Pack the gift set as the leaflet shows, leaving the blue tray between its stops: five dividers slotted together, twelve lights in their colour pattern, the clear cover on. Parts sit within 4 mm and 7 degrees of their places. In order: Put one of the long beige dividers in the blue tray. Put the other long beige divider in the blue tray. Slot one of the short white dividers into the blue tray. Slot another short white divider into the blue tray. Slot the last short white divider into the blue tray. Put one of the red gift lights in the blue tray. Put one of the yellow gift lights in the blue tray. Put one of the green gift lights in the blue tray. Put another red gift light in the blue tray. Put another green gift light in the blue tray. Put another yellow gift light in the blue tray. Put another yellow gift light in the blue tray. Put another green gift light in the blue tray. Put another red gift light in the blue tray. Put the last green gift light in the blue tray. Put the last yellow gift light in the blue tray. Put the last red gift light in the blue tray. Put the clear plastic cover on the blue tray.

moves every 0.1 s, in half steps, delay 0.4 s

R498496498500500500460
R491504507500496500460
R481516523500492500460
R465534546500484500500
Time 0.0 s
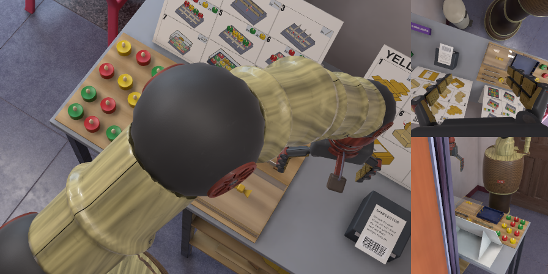C568 R568752335500600500402500521132e506610295

R452548568500474500500
R442558582502466500500
R441562586502462500500
R438562585502460500460
R440562584504458499460
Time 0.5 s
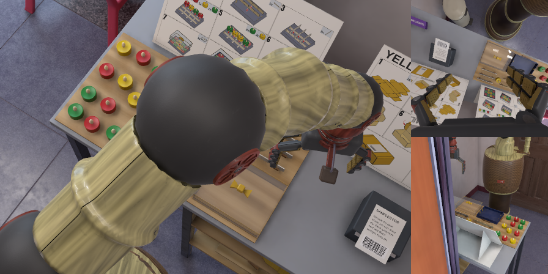C568 R564757341499600499401500513132e506612298

R440562584504456499460
R440564584504454499460
R439564587502452500460
R439562587502454502460
R441562588502454502460
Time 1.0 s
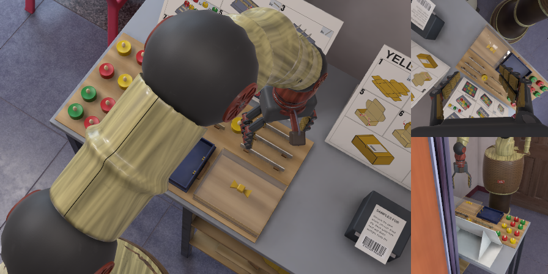C568 R550773363500600499402500479097e507621314

R441562586504456499460
R441562586504456499465
R441562586502458500500
R442566584502460502500
R446572581502464502500
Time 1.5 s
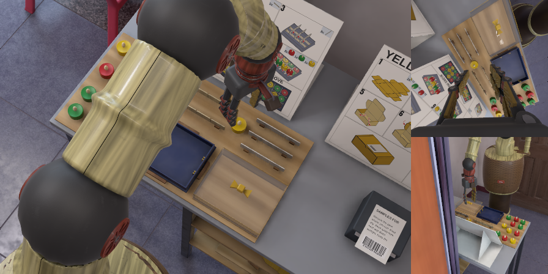C568 R536790385500600499418499443051e504634333

R454576568504470499500
R466576552504480499500
R478564530
R492546511
R498526502
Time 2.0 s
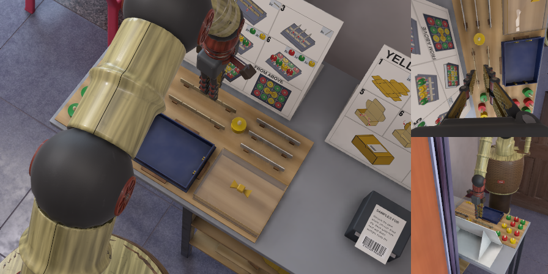C568 R522808406500600498441499419021e498651350

R500514498
hold
hold
hold
R502498498
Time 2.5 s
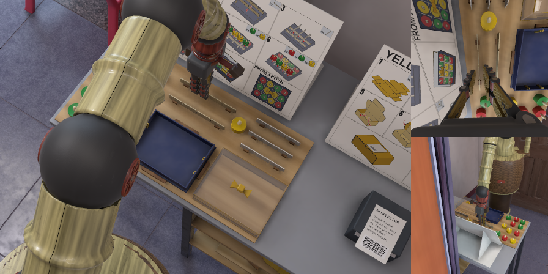C568 R518821412500600500447500415021e497665358

hold
R501496496
R501494496
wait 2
R502498498
R511504492500498500500
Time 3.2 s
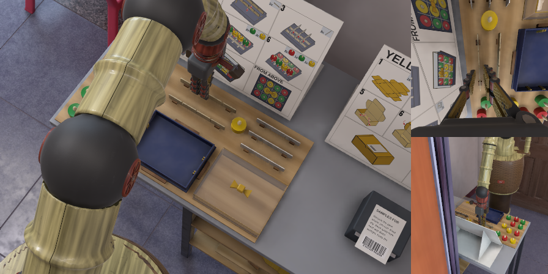C568 R518822412500600500446500416021e497665358

R518512487
R516518487
R509520493500500500480
R501516496
R498508498
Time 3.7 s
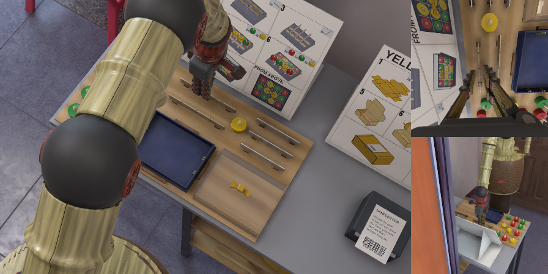C568 R520822411500600500447500415021e497665358

hold
hold
hold
hold
R500498498
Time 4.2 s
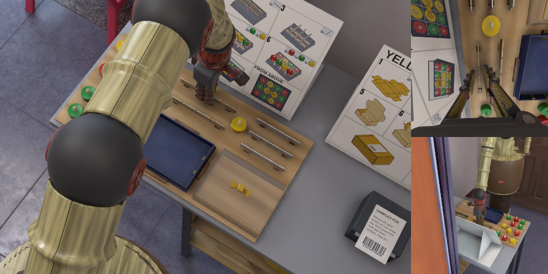C568 R521827411500600500447500415021e499669358

hold
hold
hold
hold
hold
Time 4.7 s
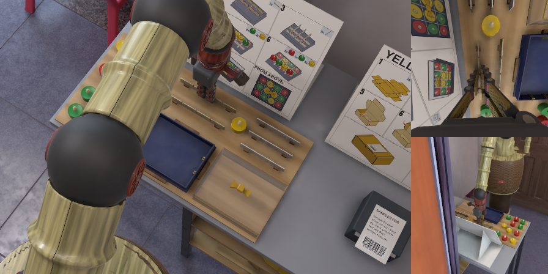C568 R521827411500600500447500415002e499669358

R497496496
hold
hold
R497478496
R493458491
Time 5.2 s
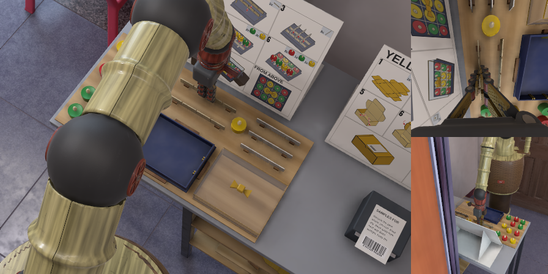C568 R521827411500600500447500415001e499669358

R481444473
R470446450
R456460428
R446476415
R441492408
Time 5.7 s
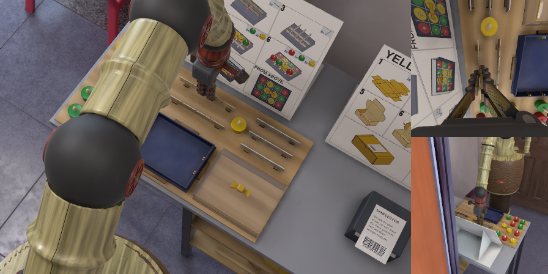C568 R520822410500600500447500415001e499666357

R441496406
R443496406
R445496407
R450500417
R457506430
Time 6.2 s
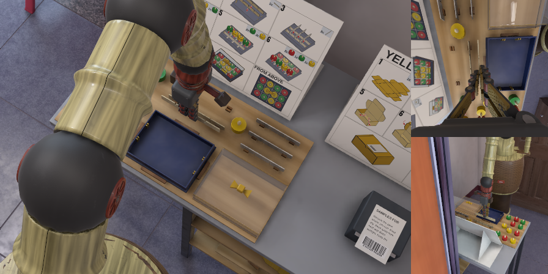C568 R508816391501600501447501415001e493652350

R472512454
R486514476
R496512490
R499508496
hold
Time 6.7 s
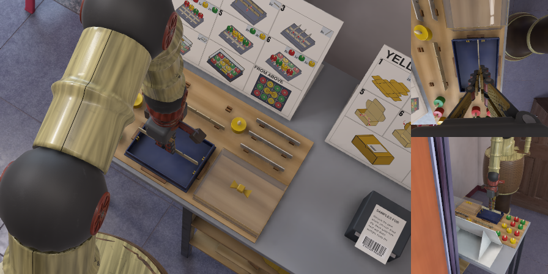C568 R496817370500600500447500415001e487647345

hold
hold
hold
hold
R502498500
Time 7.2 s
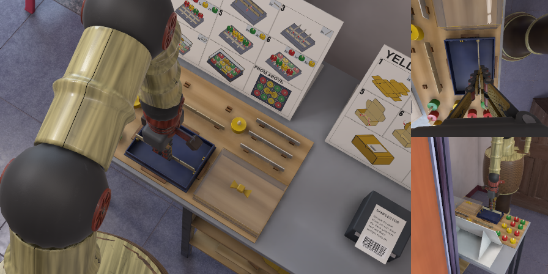C568 R495819369500600500447500415001e487649346

hold
hold
hold
R502498498
R502504498
R502508498
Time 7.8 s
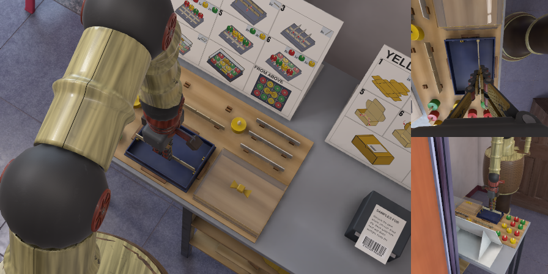C568 R495819369500600500447500415001e487649346

R500508498
R500508498
R499508496
R501508496
R502508498
R500508498
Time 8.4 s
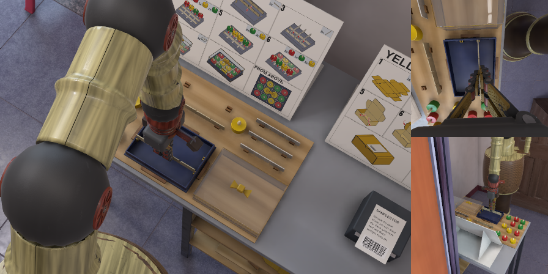C568 R495821369500600500447500415001e488651346

R500508498
R500508498
R500508498
R500506498
hold
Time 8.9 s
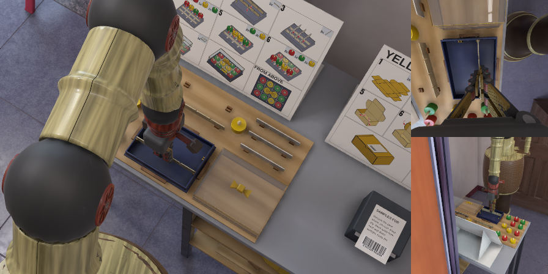C568 R495824369500600500447500415001e488653348

hold
hold
R502498498500500502510
R502498498500500502503
R502488498500500500514
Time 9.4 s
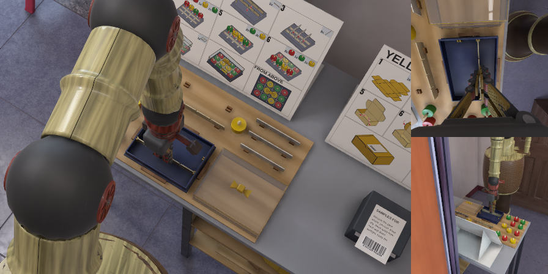C568 R495826369500600500447500415001e488655349

R500472498
R507456509
R519450527
R534458549
R546474572
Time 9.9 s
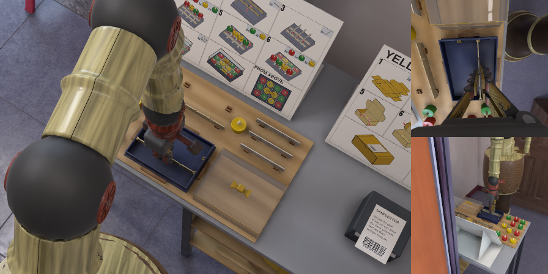C568 R495825369500600500447500415010e489655348

R556488584
R558494588
R553498581
R545500570502502500500
R532504550
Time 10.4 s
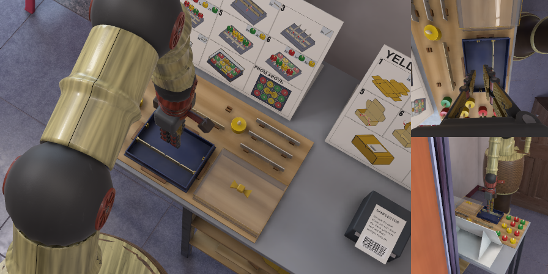C568 R502816380500600500447500415020e490649347

R519508527
R508510511
R502510502
hold
hold
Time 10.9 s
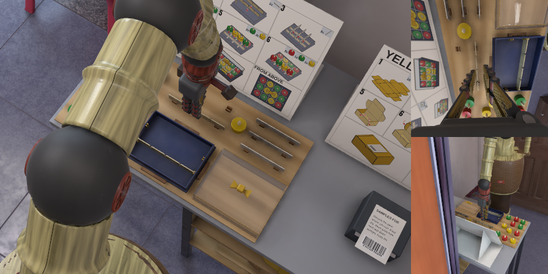C568 R514817398499600500447499415020e496656352

hold
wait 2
R497514496
R495530497
R495538497
R498528500500498500480
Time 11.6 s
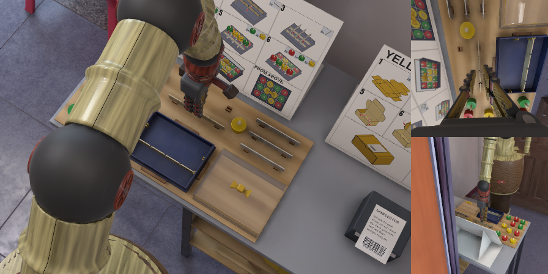C568 R514819399500600500447500415020e496658353

R500518498
R500508498
hold
hold
hold
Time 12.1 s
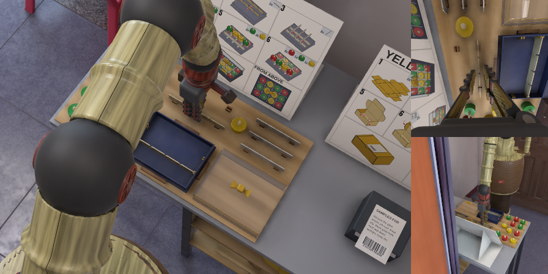C568 R514826399499600500447499415020e496663355

hold
hold
hold
hold
hold
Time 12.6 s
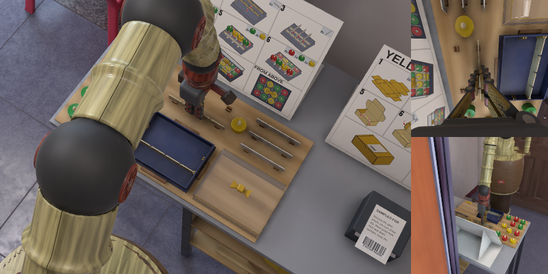C568 R514827399500600500447500415002e497664355

R499498496
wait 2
R497478494500500500500
R494460491
R486444476
R475444459
R462458437
R451478423
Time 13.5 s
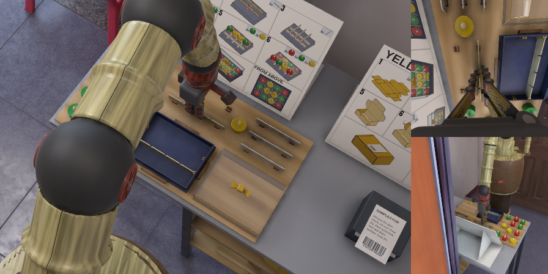C568 R514826399500600500447500415001e496663355

R451498421
R459504436
R475512457
R486516478
R497512492
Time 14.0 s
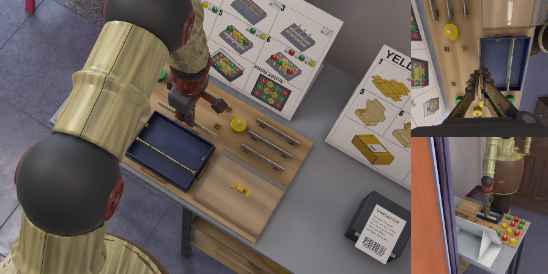C568 R506816387500600501447500415001e492651348

R499506496
hold
R499498496
hold
hold
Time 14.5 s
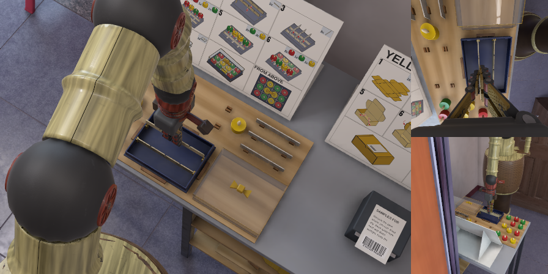C568 R500820378500600500447500415001e490651348

hold
R500500498
R500504498
R500508498
R500508498
R500508498
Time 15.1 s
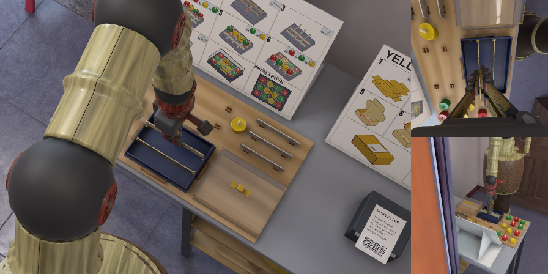C568 R500820378500600500447500415001e490651348

R500508498
R500510498
R500508498
R500508498
R500508498
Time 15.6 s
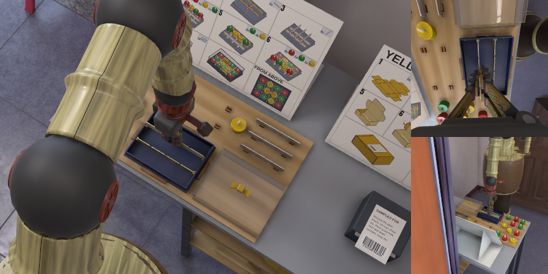C568 R500822378500600500447500415001e490653349

R500508498
R500508498
R500506498
hold
hold
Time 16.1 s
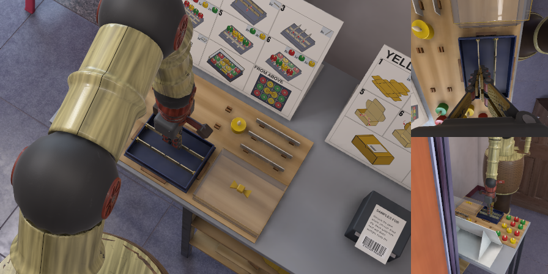C568 R500825378500600500447500415001e491656350

R500500498500500500510
R500500498500500500503
R500488498500500500514
R502470498
R514450496499500496500
R533436493497500492500
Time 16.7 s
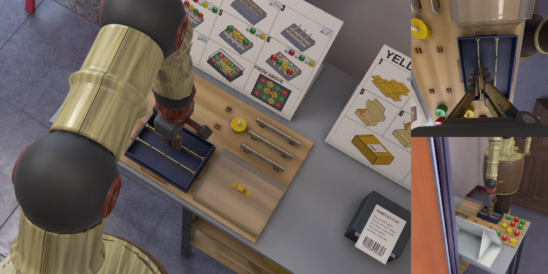C568 R500826378500600500447500415001e491657350

R559440489492500489500
R585456485490500487500
R603474484489500483500
R609488483489500481500
R609494483489500480500
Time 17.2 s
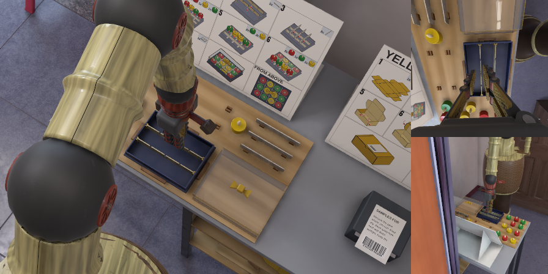C568 R504817377503600499447501415020e490650347

R608498481487500480500
R609496483489500480500
R606498481489500481500
R600504482491500483500
R589512484492500485500
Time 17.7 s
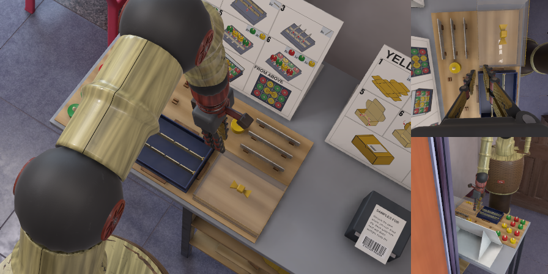C568 R529812373517598490447500415020e498649342

R563520488494500487500
R533522493496500490500
R511520494497500494500
R502512498
hold
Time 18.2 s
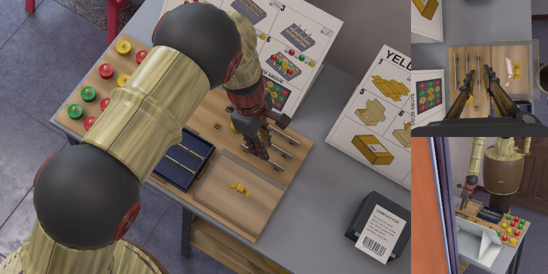C568 R554814369529594482447499415020e507656341

hold
hold
R491514495
R485530494
R485536494500502500500
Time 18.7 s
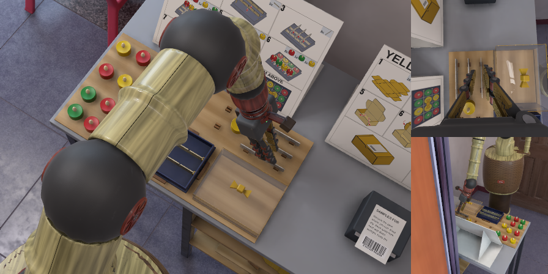C568 R557818369532593480447500415020e509661342

R492528499502502498480
R496518499
R497510496
hold
hold
hold
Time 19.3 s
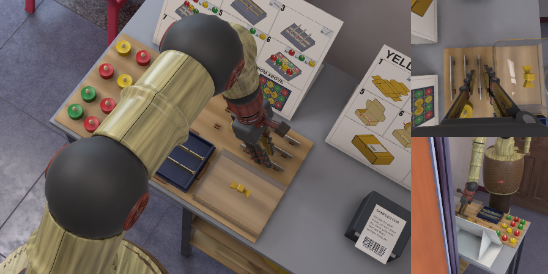C568 R555825369532593480446500416020e509667344

hold
hold
hold
hold
hold
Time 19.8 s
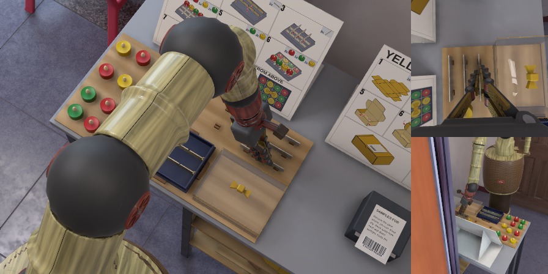C568 R555826368532593480447501415002e509668344

hold
R496496501
hold
R498496500500500500500
R498496498
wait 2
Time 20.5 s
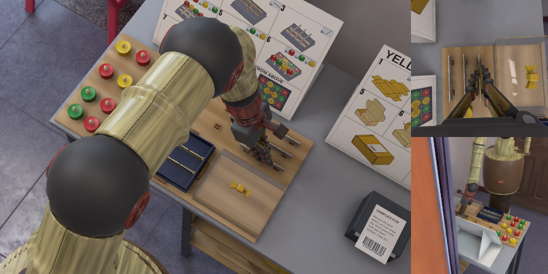C568 R555826368532593480447500415001e509668344

R498476498
R496454499500504500500
R484432499500522500500
R465428497500544500500
R443438501500558500500
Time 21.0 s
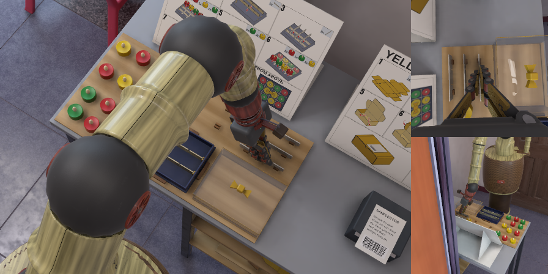C568 R555826369532593480447500415001e509668344

R429456499498564502500
R423474498498566502500
R422484496498566502500
R422492496498566502500
R424494496500568502500
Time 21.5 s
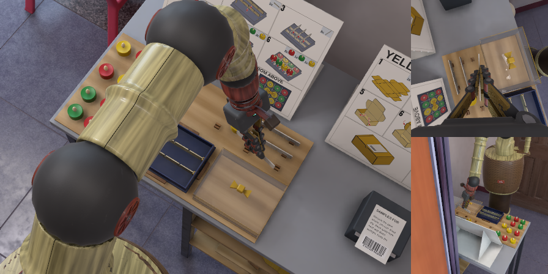C568 R547812369525593473424502435001e505657343

R424498494500568502500
R422498494500566502500
R420504494500566502500
R420510494500566502500
R426526493500562502500
